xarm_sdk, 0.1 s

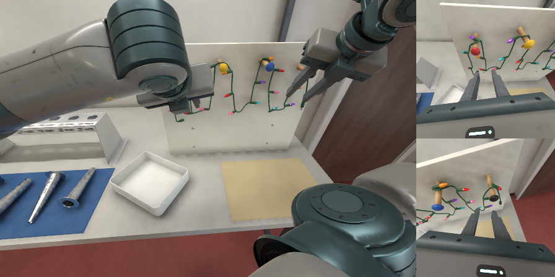R 287 -524 288, 48 -35 -80, -79 -58 -22, 36. L 454 -269 274, 58 -52 -63, -55 -82 17, 36. Camera 119 -58 469, 60 -50 -62, -64 -77 0
right.set_servo_cartesian([286.8, -524.2, 288.2, -164.6, -33.8, -62.4])
right.set_gripper_position(237)
left.set_servo_cartesian([454.3, -269.1, 274.2, 165.1, -49.5, -22.3])
left.set_gripper_position(237)

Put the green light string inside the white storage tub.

right.set_servo_cartesian([291.2, -527.6, 286.0, -164.6, -33.8, -62.4])
right.set_gripper_position(203)
left.set_servo_cartesian([459.2, -273.5, 272.1, 165.1, -49.5, -22.3])
left.set_gripper_position(204)
